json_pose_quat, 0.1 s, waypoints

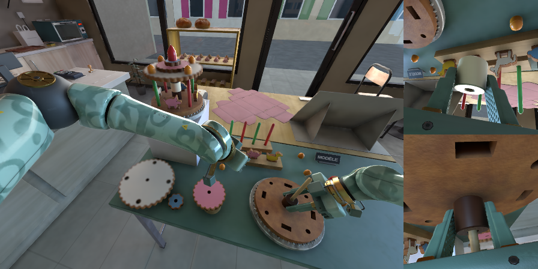R 378 -288 60, 12 64 -76, -98 20 1, 37. L 476 -119 160, 41 -49 -77, 76 65 0, 36. Base. Head 0 41. Camera 168 -1 537, 75 0 -66, 0 -100 0
{"right": {"position": [0.378, -0.288, 0.060], "rotation": [0.265, -0.595, 0.726, 0.221], "gripper": 0.037}, "left": {"position": [0.476, -0.119, 0.160], "rotation": [0.307, 0.395, 0.854, -0.142], "gripper": 0.036}, "base": [0.000, 0.000, 0.000], "head": [-0.002, 0.719]}

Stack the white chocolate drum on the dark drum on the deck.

{"right": {"position": [0.377, -0.288, 0.061], "rotation": [0.263, -0.596, 0.728, 0.217], "gripper": 0.051}, "left": {"position": [0.475, -0.118, 0.161], "gripper": 0.034}}
